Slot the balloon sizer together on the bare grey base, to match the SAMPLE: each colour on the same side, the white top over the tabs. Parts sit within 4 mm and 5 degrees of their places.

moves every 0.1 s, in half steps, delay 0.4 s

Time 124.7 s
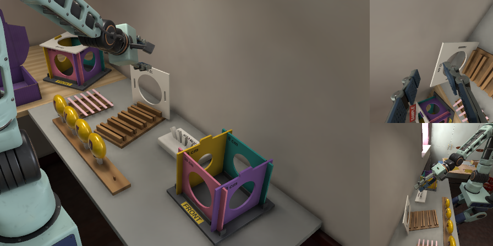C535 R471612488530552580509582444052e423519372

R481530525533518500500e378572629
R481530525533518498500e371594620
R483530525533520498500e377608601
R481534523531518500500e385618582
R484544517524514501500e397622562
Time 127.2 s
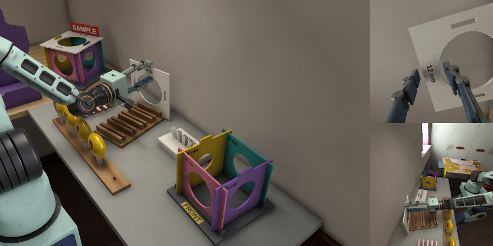C535 R471635513561501579500600498052e372572434

hold
hold
hold
hold
hold
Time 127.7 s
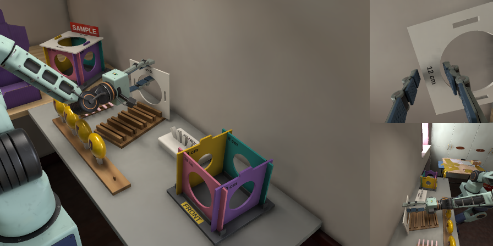C535 R472635514561501579500600498046e372572434

hold
hold
R500484500
R500464500
R502436498
R502418498498502502500
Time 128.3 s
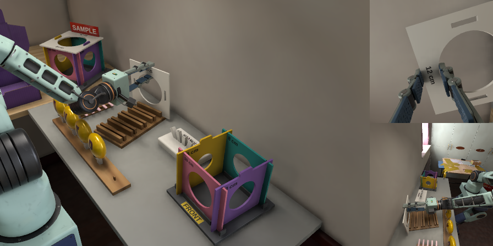C535 R472635514561501579500600498033e372572434

R505418493490504510500
R509432487482504519500
R511454484477504524500
R513470484477504526500
R511478484477504526500
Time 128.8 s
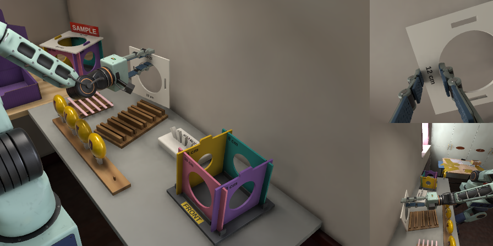C535 R472619513562506578497600495033e374555424

R511478484474504528500
R512480482474506528500
R512482482475506526500
R515484476475506526500
R521486465474506528500
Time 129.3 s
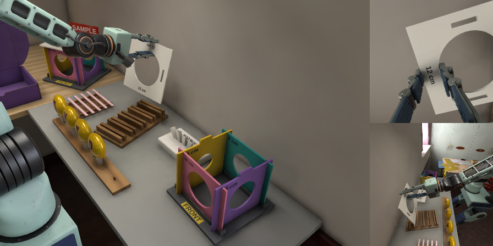C535 R475610508560539570472592473033e387533404

R534492448474504528500
R545498433475504526500
R554506419477506524500
R558512411479506523500
R560516410482504519500
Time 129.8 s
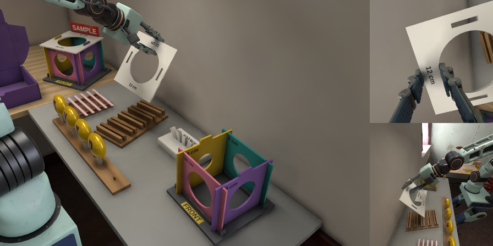C535 R480606500549568554449573455033e396527397

R560518408483504517500
R560518410483504517500e544496494
R560516410483504517500e542500506
R560518410483504515500e535504519
R560518410483504515500e533508531
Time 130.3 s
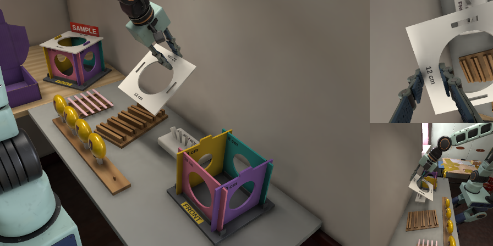C535 R496609477536585538434552446033e411523391

R560518410483504515500e537514540
R560518410483504517500e545518543
R560518410483504517500e552522547
R560518410483504515500e558526546
R558520409483504515500e565530543
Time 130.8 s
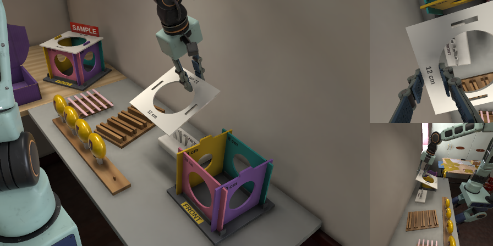C535 R512614452522595523426532441033e421524396

R555524413485504515500
R552528418485502513500e568544548
R546532429486502512500
R534534449488502508500
R522534468493502505500e534528525
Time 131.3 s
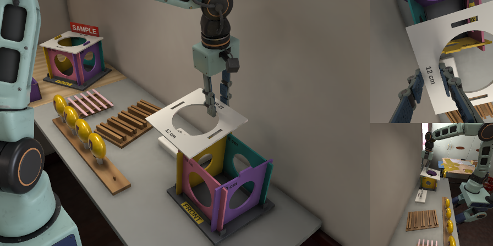C535 R527619428507599508420511441033e437531408

R509526483e518522524
R503514494e505514517
R500506500
hold
hold
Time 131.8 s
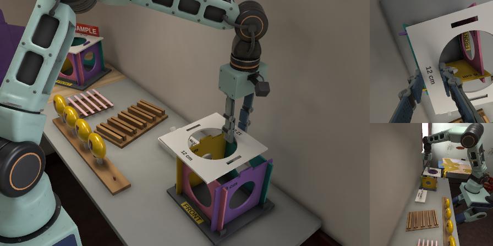C535 R535628416500600501419500442033e449541416

R500498500500500502500
hold
R500500500
R500500500
R509504504
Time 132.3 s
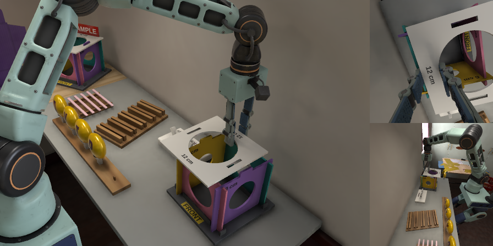C535 R535628416500600500419500442033e449542417

R523510506
R533514510498502502500
R535516511e535534519
R525516507e527532519
R514518503500500500500e515524517
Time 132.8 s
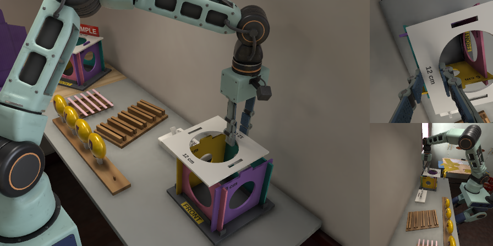C535 R537629417500600500419500442033e451543418

R506514501
R502512500
R500514500
R498518502
R498520502
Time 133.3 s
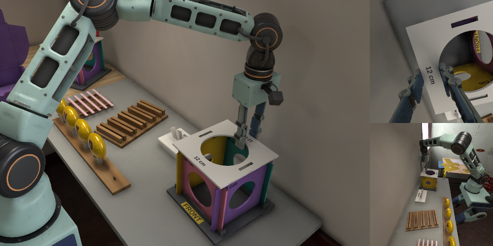C535 R543634418499600499418499442033e457550422

R500518500
R500508498
hold
hold
R500502500498500500513
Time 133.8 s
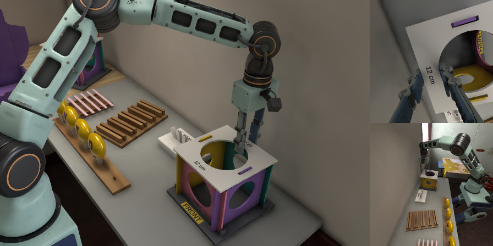C535 R543638418499600500418499443033e458552423

hold
hold
hold
R500498500
R500486500
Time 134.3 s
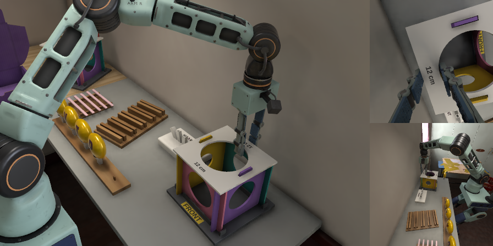C535 R543639418499600499418499443045e458552424

R500470500
R500446500
R500430500
R500420500
R500418498500500502534
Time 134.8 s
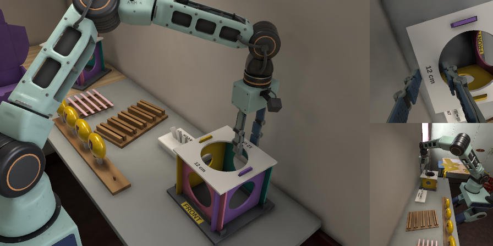C535 R543635418499600499418499443046e457551423

R498426500
R498442500
R500458500
R502474498e503490486
R500488498e500492490
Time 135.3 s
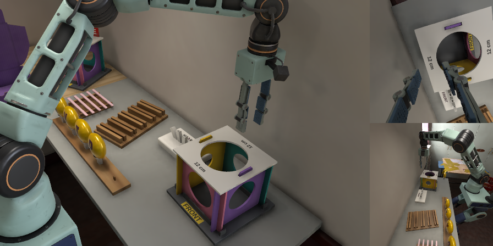C535 R543615418499600499418498443057e456547419

hold
hold
hold
hold
hold
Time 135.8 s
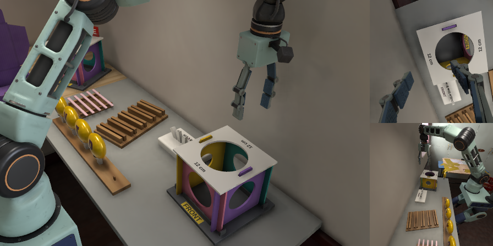C535 R543608418498600499418498443080e457545417

hold
hold
hold
hold
hold
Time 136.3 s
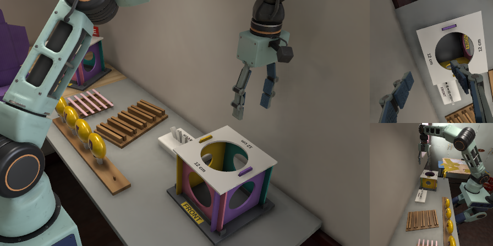C535 R543609418498600499418498443080e457545417

hold
hold
hold
hold
hold
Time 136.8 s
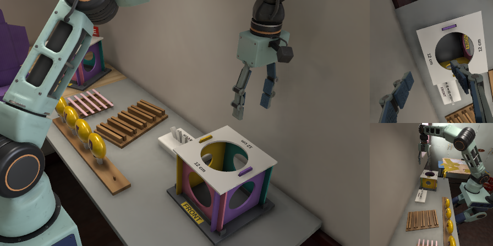C535 R543609418498600499418498443080e457545417

done
